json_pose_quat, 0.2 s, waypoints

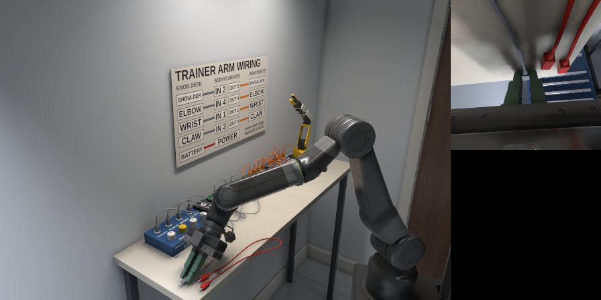R 599 394 837, 26 65 -71, -93 37 0, 11. Base. Camera 247 1079 1463, 32 -89 -34, -94 -33 -1
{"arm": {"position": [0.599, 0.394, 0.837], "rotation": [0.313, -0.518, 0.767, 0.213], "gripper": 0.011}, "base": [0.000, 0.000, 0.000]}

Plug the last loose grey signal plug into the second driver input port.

{"arm": {"position": [0.605, 0.387, 0.859], "rotation": [0.309, -0.537, 0.759, 0.199], "gripper": 0.000}}
